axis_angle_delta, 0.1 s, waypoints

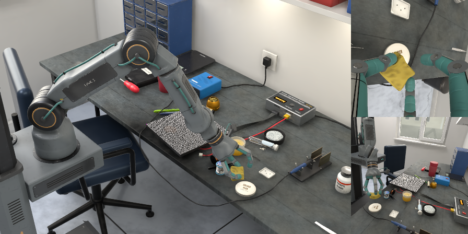R 514 -472 97, 42 -44 -79, -35 -89 31, 46, tips 0 -32 146, 25 14 146, -27 17 146. Camera -521 -1302 1209, 54 62 -56, 75 -66 0

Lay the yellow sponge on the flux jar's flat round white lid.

position: 2.0 -2.6 -4.8; rotation: -0.49 -0.33 0.81 0.1; gripper: 4.4; thumb: 0.0 0.2 -0.1; index: 0.0 0.0 0.0; middle: 0.2 -0.2 -0.1
